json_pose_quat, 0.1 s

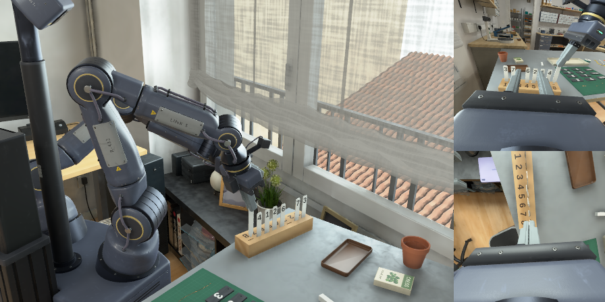R 254 -405 142, 32 -12 -94, -35 -94 0, 0. L 401 -330 154, -35 -93 -7, -94 35 0, 34. Camera -617 -894 664, 79 51 -35, 54 -84 0
{"right": {"position": [0.254, -0.405, 0.142], "rotation": [0.030, 0.969, -0.174, 0.170], "gripper": 0.000}, "left": {"position": [0.401, -0.330, 0.154], "rotation": [0.560, 0.417, -0.601, 0.389], "gripper": 0.034}}

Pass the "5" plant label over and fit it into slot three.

{"right": {"position": [0.267, -0.400, 0.187], "rotation": [0.029, 0.970, -0.174, 0.170]}, "left": {"position": [0.401, -0.331, 0.154]}}
